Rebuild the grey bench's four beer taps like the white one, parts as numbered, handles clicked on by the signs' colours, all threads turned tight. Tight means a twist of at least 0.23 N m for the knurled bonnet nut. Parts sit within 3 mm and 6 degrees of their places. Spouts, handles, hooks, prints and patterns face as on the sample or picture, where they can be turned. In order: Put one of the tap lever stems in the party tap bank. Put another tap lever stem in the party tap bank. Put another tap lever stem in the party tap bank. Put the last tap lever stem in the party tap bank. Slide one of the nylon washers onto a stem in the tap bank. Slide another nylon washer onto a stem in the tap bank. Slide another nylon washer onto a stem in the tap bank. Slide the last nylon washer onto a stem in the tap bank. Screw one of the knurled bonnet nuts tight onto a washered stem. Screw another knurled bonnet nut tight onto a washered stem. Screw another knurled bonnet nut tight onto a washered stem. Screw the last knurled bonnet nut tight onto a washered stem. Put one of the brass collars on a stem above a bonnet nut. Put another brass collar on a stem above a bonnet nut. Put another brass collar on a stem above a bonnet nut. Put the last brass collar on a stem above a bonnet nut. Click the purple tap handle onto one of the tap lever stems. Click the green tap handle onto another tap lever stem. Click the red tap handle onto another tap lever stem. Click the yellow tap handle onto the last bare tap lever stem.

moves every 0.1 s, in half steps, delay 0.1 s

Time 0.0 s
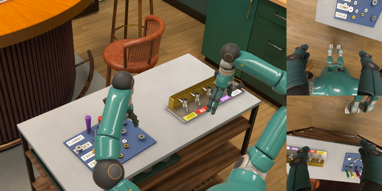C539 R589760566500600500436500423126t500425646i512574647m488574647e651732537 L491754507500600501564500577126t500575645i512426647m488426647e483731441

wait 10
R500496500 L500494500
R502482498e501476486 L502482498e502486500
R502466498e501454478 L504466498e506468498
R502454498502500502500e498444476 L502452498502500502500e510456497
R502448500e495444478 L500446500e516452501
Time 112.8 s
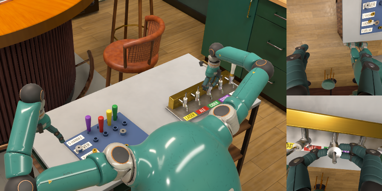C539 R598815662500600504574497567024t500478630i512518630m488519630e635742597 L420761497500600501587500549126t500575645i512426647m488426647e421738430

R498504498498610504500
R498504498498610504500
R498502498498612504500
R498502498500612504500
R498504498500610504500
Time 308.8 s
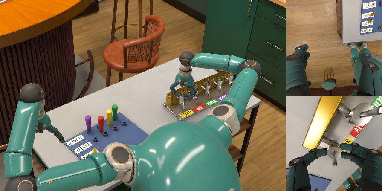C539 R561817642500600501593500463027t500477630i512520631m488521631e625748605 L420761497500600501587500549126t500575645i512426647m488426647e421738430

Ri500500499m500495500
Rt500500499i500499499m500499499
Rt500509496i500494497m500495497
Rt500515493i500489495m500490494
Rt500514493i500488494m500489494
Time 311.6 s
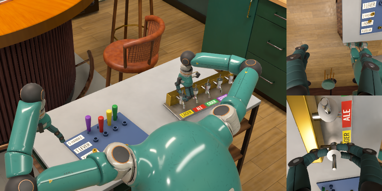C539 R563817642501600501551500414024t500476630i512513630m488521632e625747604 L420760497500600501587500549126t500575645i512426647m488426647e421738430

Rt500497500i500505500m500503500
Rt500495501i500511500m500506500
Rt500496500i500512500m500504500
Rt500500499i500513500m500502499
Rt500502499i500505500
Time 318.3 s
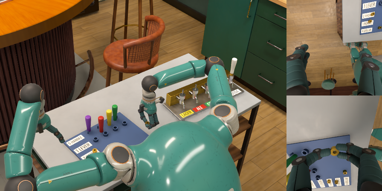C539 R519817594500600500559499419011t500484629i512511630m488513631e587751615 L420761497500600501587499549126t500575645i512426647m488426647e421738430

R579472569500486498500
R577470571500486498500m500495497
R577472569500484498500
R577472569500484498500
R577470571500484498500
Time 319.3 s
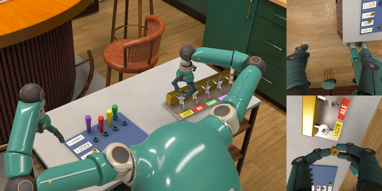C539 R565801633503600497581496441011t500484629i512512630m488513631e629741601 L420761496500600501587499549126t500575645i512426647m488426647e421738430

R577472571500484498500
R577470571502484498500
R577470569502484498500
R579472569500484498500
R577472569500484498500
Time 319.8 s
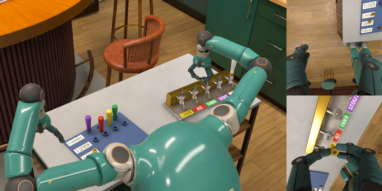C539 R586793652504600497588495454011t500484629i512512630m488513631e633740598 L420761496500600501587499549126t500575645i512426647m488426647e421738430

R577474569500484498500
R579480569500486498500e481494511
R579494571502490498500e475500518
R573508570502492498500
R557534552502494498500
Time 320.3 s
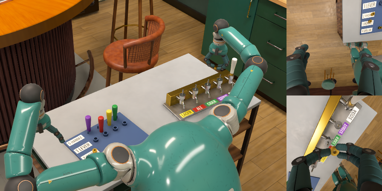C539 R606789669505600497593494463011t500484629i512512630m488513631e629740601 L420761496500600501587499549126t500575645i512426647m488426647e421738430

R538552538502496498500
R521550521
R506538508
R500520502
R500506500
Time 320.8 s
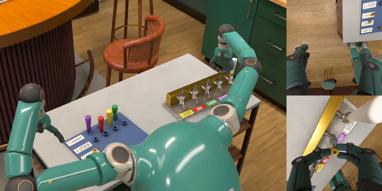C539 R614800676506600497594493465011t500484629i512512630m488513631e625745604 L420761497500600501587500549126t500575645i512426647m488426647e421738430

Ri500497499m500494497
hold
R500500500
R500504502498498500500
R502508504
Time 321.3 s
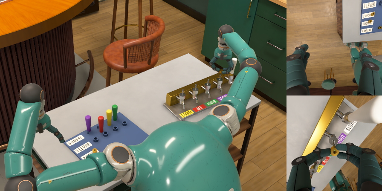C539 R614800676506600497594493466011t500484629i512511630m488513631e625746605 L420761497500600501587500549126t500575645i512426647m488426647e421738430

R500512504498500500500
R500512504
R500510502
R502508500
R500508500
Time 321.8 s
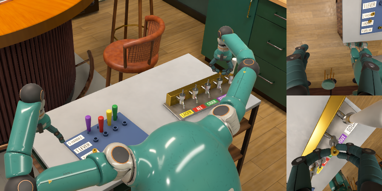C539 R614803677506600496594493466011t500484629i512511630m488513631e623747605 L420761497500600501587500549126t500575645i512426647m488426647e421738430

R500508500
R500510500
R500512500
R500518500
R500522500
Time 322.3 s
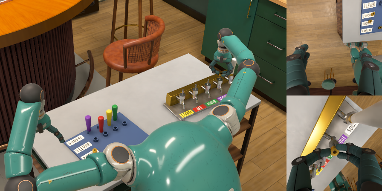C539 R614806677506600496594493466011t500484629i512511630m488513631e624748605 L420761497500600501587500549126t500575645i512426647m488426647e421738430

R500526500
R498526500
R498520500
R500512500t500503499i500498499m500495497
R500506500t500501500i500499500m500498499
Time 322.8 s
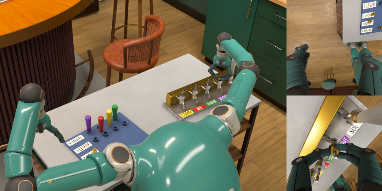C539 R614812677506600496594493466011t500484629i512511630m488513631e624751606 L420761497500600501587500549126t500575645i512426647m488426647e421738430

Rt500499500i500501500m500501500
Rt500498500i500502500m500502500
Rt500497500i500504500m500504500
Rt500497500i500504500m500504500
Ri500505500
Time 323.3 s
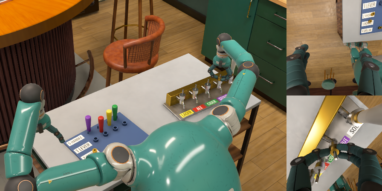C539 R614812677506600496594493466016t500482629i512514630m488516631e624751606 L420761497500600501587500549126t500575645i512426647m488426647e421738430

Rt500499500m500502500
hold
hold
hold
R502480500t500501500
R500458500t500497500i500504500m500504499
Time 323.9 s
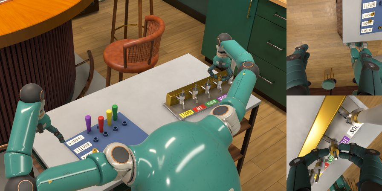C539 R614812677506600496594493466021t500480629i512518631m488518631e624751606 L420761497500600501587500549126t500575645i512426647m488426647e421738430

R496432496
R489418487i500503500m500503500
R470424468
R449444449
R434470434498500502500
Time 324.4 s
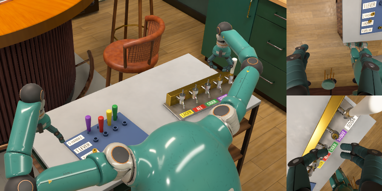C539 R607793670506600497594493466027t500477629i512522631m488522631e628743602 L420761497500600501587500549126t500575645i512426647m488426647e421738430

R427494426
R425512425
R423520425500500502500e517488485
R423524425
R425524425
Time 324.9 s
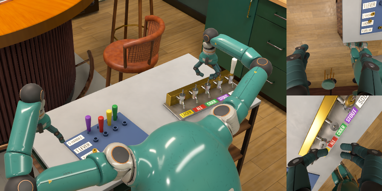C539 R587795650505600497594494466028t500477629i512522631m488522631e634740597 L420761497500600501587500549126t500575645i512426647m488426647e421738430

R425526425500500502500
R423524425
R423524425
R425524427498500502500
R425524427500500504500
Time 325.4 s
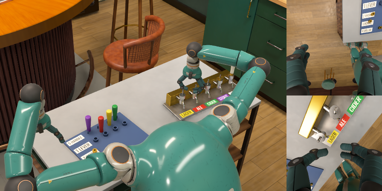C539 R568801632505600498594495466028t500477629i512522631m488522631e632741599 L420761497500600501587500549126t500575645i512426647m488426647e421738430

R425522427e463506522
R425522427e454506527
R423524425e442510532
R423524425500500502500
R425524427
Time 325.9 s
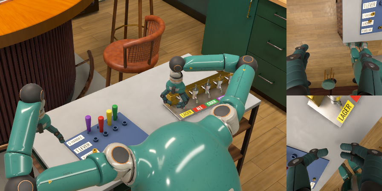C539 R546808612503600499594497466028t500477629i512522631m488522631e621743606 L420761497500600501587500549126t500575645i512426647m488426647e421738430

R425524427500500502500
R425524425
R425522425500500502500
R425522427e401512512
R423524427500500502500
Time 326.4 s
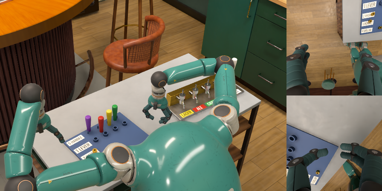C539 R523815589502600500594498466028t500477629i512522631m488522631e592749614 L420761497500600501587500549126t500575645i512426647m488426647e421738430

R423524427
R425524425500500502500
R425522427
R425524425500500502500
R427524426
